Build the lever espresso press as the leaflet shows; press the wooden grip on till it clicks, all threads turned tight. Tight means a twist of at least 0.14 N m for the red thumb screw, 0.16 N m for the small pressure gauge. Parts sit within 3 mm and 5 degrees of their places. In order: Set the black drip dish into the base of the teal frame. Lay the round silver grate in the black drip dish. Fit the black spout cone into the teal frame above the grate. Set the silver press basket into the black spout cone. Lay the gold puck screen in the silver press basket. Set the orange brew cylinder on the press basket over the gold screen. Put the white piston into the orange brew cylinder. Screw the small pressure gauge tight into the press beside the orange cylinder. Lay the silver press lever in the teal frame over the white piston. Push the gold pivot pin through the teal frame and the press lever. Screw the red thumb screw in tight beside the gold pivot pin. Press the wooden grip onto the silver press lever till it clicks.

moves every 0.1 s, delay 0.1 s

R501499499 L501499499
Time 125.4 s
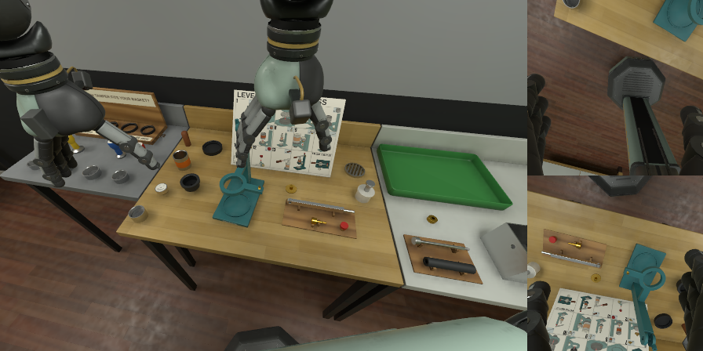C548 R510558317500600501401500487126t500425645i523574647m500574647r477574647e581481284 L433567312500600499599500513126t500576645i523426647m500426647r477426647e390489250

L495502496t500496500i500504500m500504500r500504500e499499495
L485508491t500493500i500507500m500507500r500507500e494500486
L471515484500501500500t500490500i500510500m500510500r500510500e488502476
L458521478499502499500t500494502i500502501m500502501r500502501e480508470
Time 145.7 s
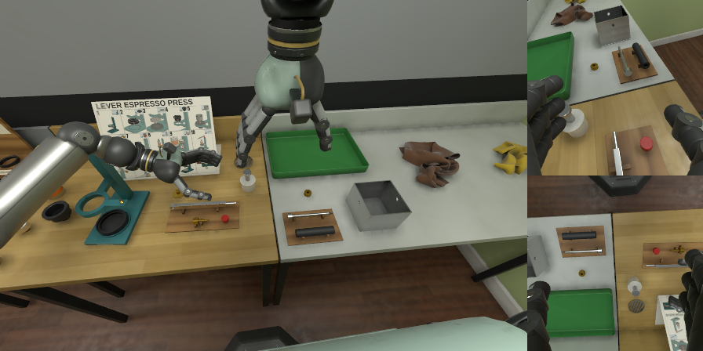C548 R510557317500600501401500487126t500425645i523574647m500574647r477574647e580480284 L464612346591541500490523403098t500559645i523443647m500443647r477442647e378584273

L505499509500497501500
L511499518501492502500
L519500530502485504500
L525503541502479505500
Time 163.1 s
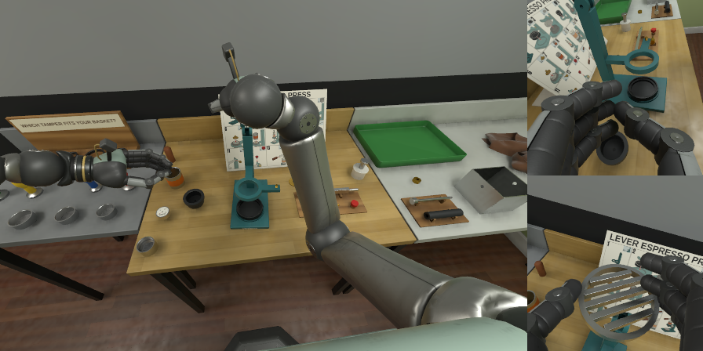C548 R484563371474541588590477537057t500458644i523533646m500533646r477549647e540612300 L437601342584540536528525407000t500507645i523497646m500493648r477498646e363577241

hold
hold
hold
hold
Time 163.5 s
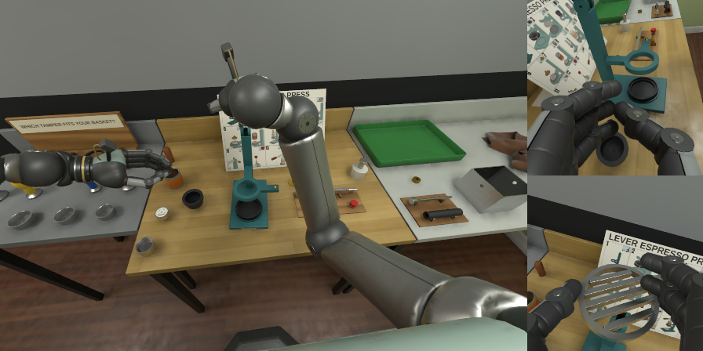C548 R484563371474541588590478537057t500458644i523533646m500533646r477549647e539611300 L436601342584540536528525407000t500507645i523497646m500493648r477498646e362577240

hold
hold
hold
hold
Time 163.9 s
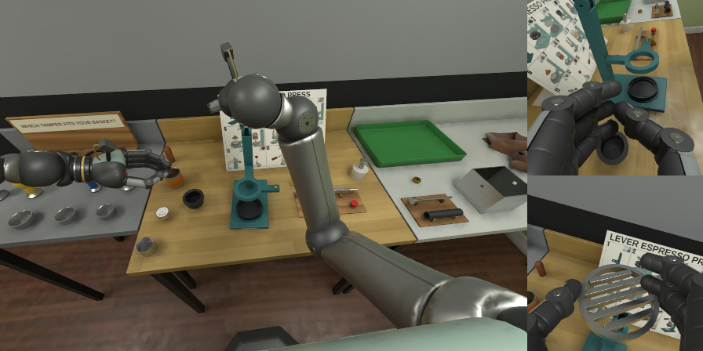C548 R484563371474541588590477537057t500458644i523533646m500533646r477549647e539611300 L437601342584540536528525407000t500507645i523497646m500493648r477498646e362577240

B497503500
B488510500
Lm500503499 B475521500
B465530500
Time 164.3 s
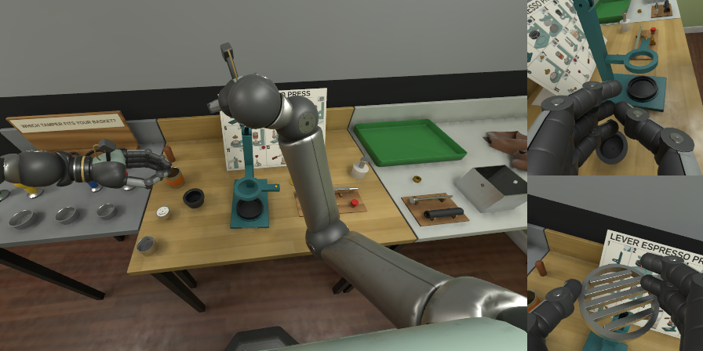C548 R483563371474541587590478537057t500458644i523533646m500533646r477549647e538611298 L436601342584540536528525407000t500507645i523497646m500493648r477498646e361577238

B461534499
B463531500
B470525500
B482515500
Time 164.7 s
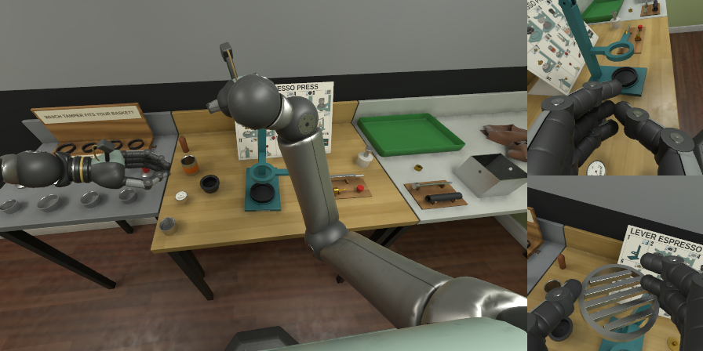C548 R483562371474540588590477537057t500458644i523533646m500533646r477549647e540612302 L437601342584540536528526407000t500507645i523497646m500493648r477498646e363577241

hold
hold
hold
Lm500503498
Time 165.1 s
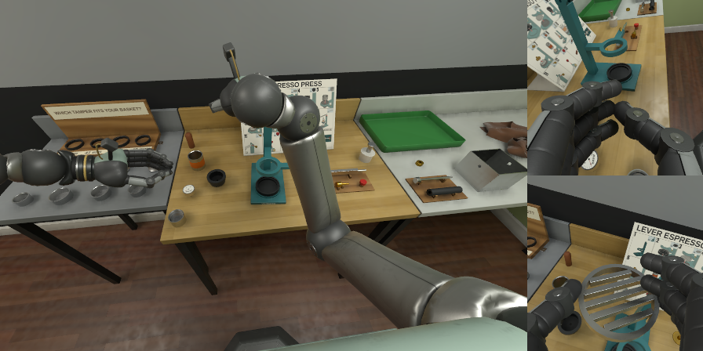C548 R484563372474541588590478537057t500458644i523533646m500533646r477549647e540612300 L437601343584540536528525407000t500507645i523497646m500493648r477498646e363577242

hold
hold
hold
hold
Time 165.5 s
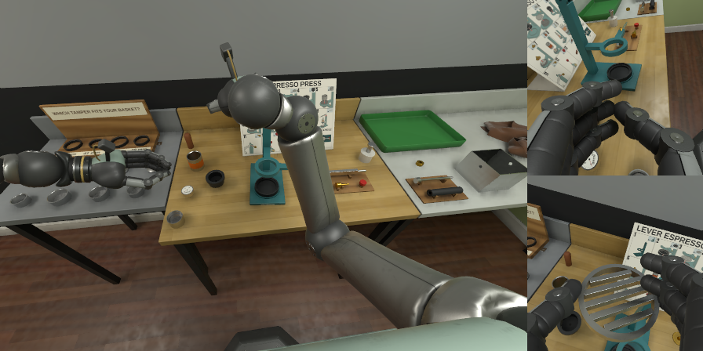C548 R483563371474540588590477537057t500458644i523533646m500533646r477549647e539611300 L436601342584540536528525407000t500507644i523497646m500493647r477498646e362577240

hold
hold
R513499499
R526500501501500501500
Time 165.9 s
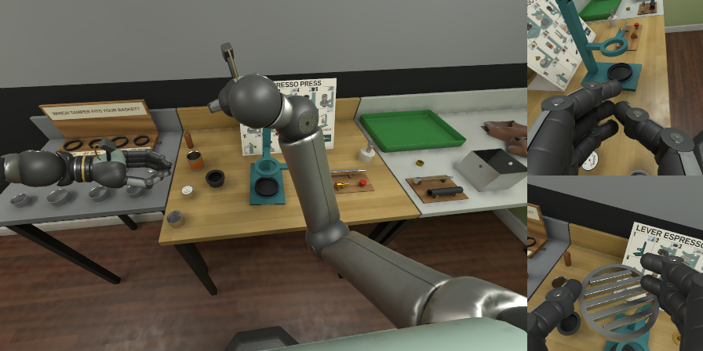C548 R484563371474541588590477537057t500458644i523533646m500533646r477549647e539611300 L437601342584540536528525407000t500507644i523497646m500493647r477498646e362577240

R542503504502500502500
R555506505504501502500
R560512503506501503500e515525473
R559517501508501503500e522527470
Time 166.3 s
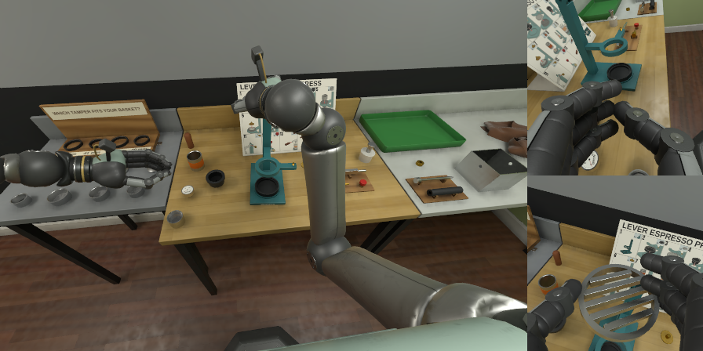C548 R500565373473538589591478536057t500458644i523533646m500533646r477549647e541619293 L437601342584540536528525407000t500507644i523497646m500493647r477498646e362577240

R548519498507501503500e537524474
R536517497506501502500e562518481
R527514497505501502500e588509488
R522514496504502502500e602497489
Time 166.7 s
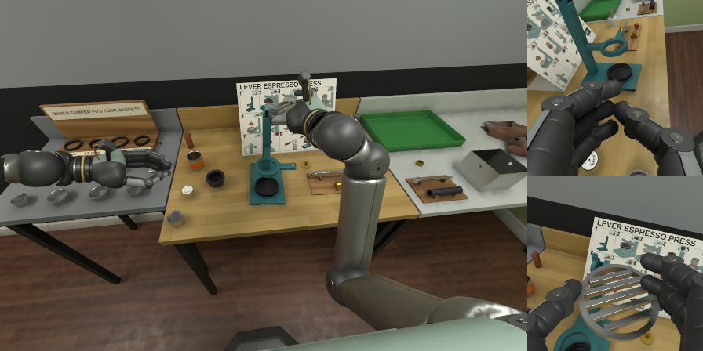C548 R520573374473527592592479533057t500458644i523533646m500533646r477549647e555629281 L436601342584540536528525407000t500507644i523497646m500493647r477498646e362577240

R520514495504502501500e599485485 Lm500504499
R519516494504502501500e586479480
R519517494504502501500e566480475
R520520493504503502500e541488471
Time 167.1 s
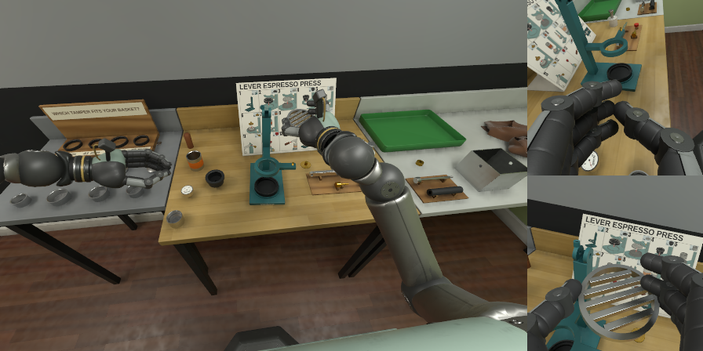C548 R528579372475522594593479529057t500458644i523533646m500533646r477549647e595625274 L436601342584540536528525407000t500507644i523497646m500493647r477498646e362577240

R523527491505504502500
R526536489505506502500
R526545485505508502500
R523552481504509502500
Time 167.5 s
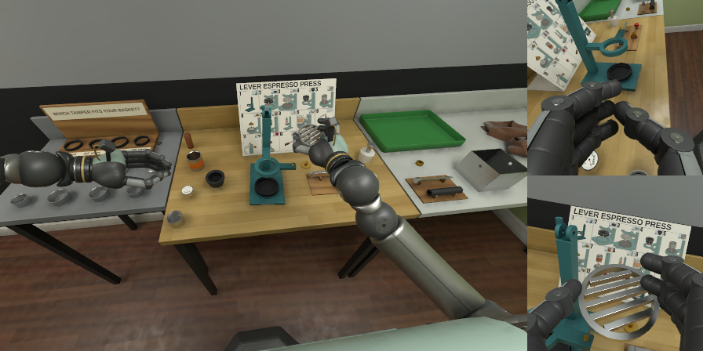C548 R537591369479515597595479524057t500458644i523533646m500533646r477549647e608623258 L436601342584540536528525407000t500507644i523497646m500493647r477498646e362577240

R516555479502509502500
R507554479500508501500e482512461
R498550480497507500500
R491543481495505499500
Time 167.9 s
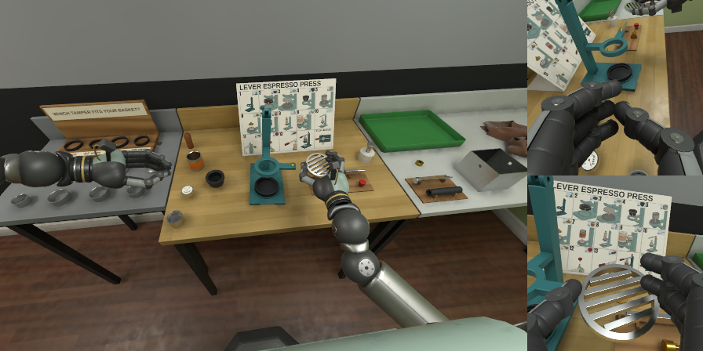C548 R544615361490512599597480512057t500458644i523533646m500533646r477549647e603629238 L436601343584540536528525407000t500507644i523497646m500493647r477498646e362577241

R480539481493503499500
R470537482491502498500
R457532484489501498500
R449523489488501498500e438516503
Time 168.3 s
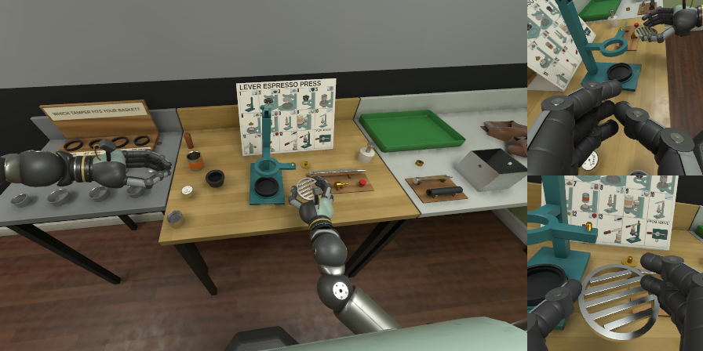C548 R535633353496522597597479509057t500458644i523533646m500533646r477549647e589634229 L436601343584540536528525407000t500507644i523497646m500493647r477498646e362577241

R447513496488501498500
R453505503490500498500
R467502509493500499500
R481502511
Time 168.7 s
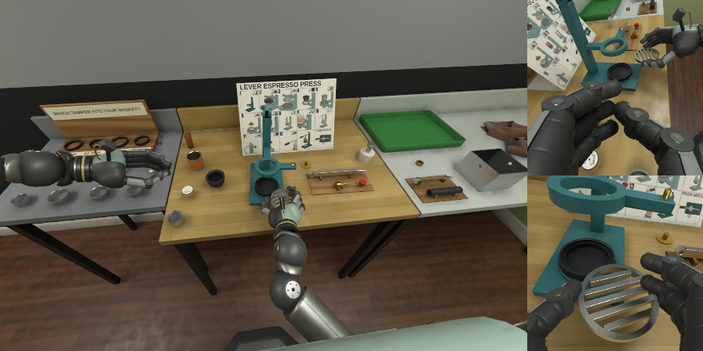C548 R514640351498538593597478511057t500458644i523533646m500533646r477549647e563639231 L436601343584540536528525407000t500507644i523497646m500493647r477498646e362577241

R493501507499500500500
hold
hold
hold
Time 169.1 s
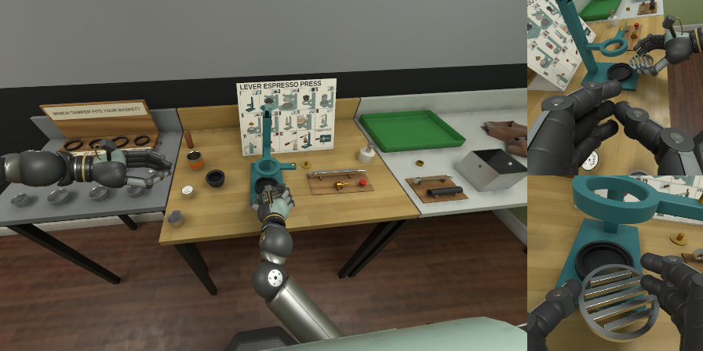C548 R508641354498540591597477512057t500458644i523533646m500533646r477549647e556639235 L437601343584540536528525407000t500507644i523497646m500493647r477498646e362577241

R496504510
R492508520
R491509524499500501500
R492507523e493499522
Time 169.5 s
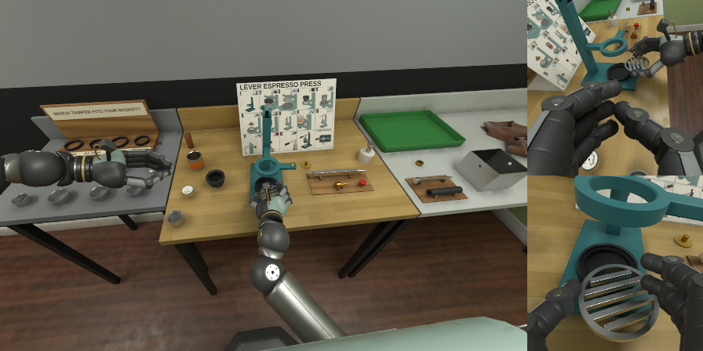C548 R506643359498540592597477512057t500458644i523533646m500533646r477549647e554639239 L436601343584540536528525407000t500507644i523497646m500493647r477498646e362577241

R495504521
R498502519
R499500517
R500500516
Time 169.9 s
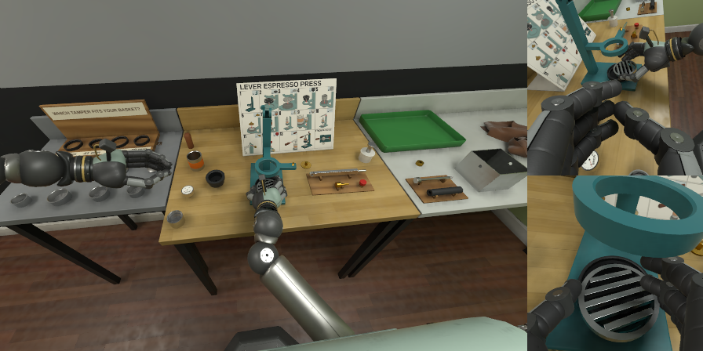C548 R504645368498541591597478512057t500458644i523533646m500533646r477549647e551639246 L437601342584540536528525407000t500507644i523497646m500493647r477498646e362577241

R501503510
R501506503
R502504500 Lm500503499
hold
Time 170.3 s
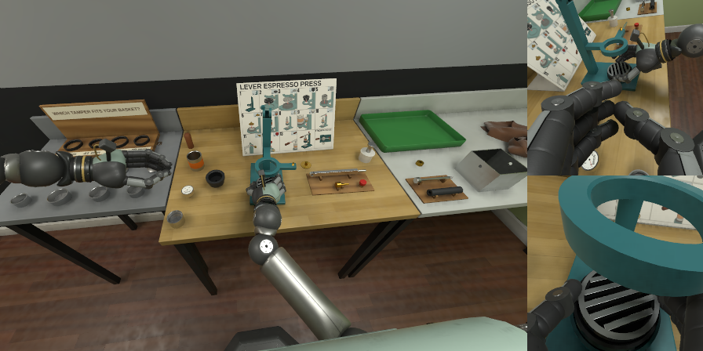C548 R503647373498541591597478512057t500458644i523533646m500533646r477549647e551639249 L436601342584540536528525407000t500507644i523497646m500493647r477498646e362577240

hold
hold
Rt500509500r500487500 Lt500499499r500499500
Rt500503500r500495500 Lt500510502i500488503m500491501r500488503
Rt500499500r500501500 Lt500532503i500470504m500472502r500470504
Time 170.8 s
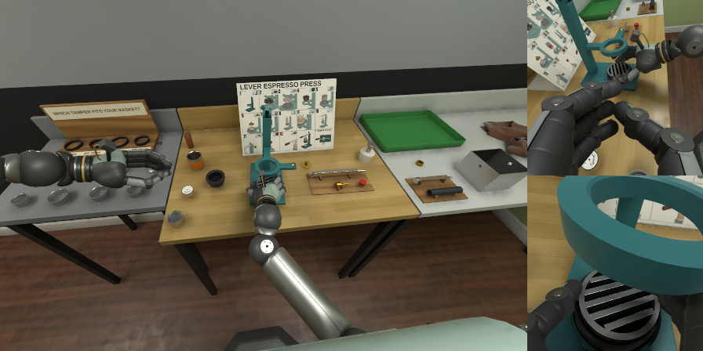C548 R503647373498541591597479512057t500458644i523533646m500533646r477549647e551639250 L436601343584540536528525407000t500507644i523497646m500493647r477498646e362577241

Ri500501500m500501500 Lt500544501i500456501m500458500r500458502
Rt500499500i500502500m500502500 Lt500539499i500466499m500467499
Rt500498500r500501500 Li500475497m500476497r500474497
Rt500496500i500504500m500504500r500503500
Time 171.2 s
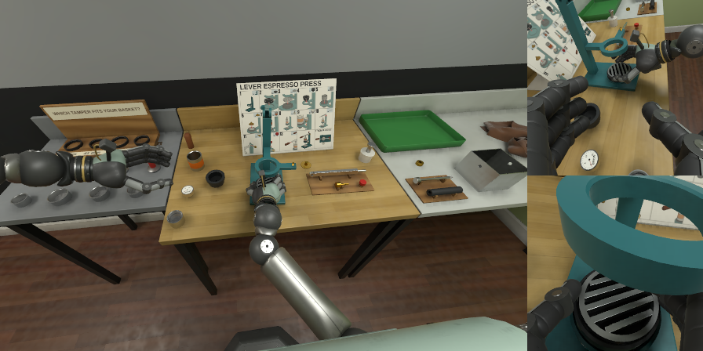C548 R503647374498541591597479512058t500457644i523533646m500533646r477551646e551639250 L436601343584540536528525407066t500542647i523460649m500458649r477461650e362577241

R501501497t500491500i500509500m500509500r500507500 Lr500492498
R501500489t500487500i500515500m500515500r500509500
R502497481t500483500i500517500m500517500r500510500
R502493473i500515500m500515500r500509500
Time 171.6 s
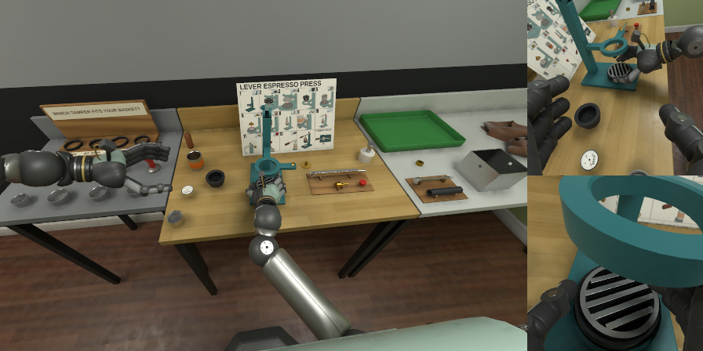C548 R503647372498541591597479512073t500451645i523542647m500542647r477557647e551639248 L436601342584540536528525407089t500554645i523448647m500447647r477448647e362577241

R502493469t500495500r500505500e505501482
R502493469r500501500
R502493469t500502500r500498500
R504492469500496500500
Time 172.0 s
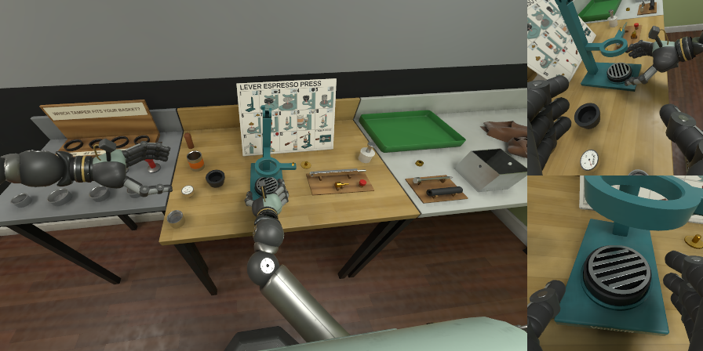C548 R504645360498541591597478512097t500441645i523556647m500556647r477565647e553639240 L436601343584540536528525407090t500554645i523448647m500447647r477447647e362577241

R509491472499491499500r500497500
R519489479499486498500r500497500
R526487488499482499500r500497500
R528486497500482499500r500497500e585487511
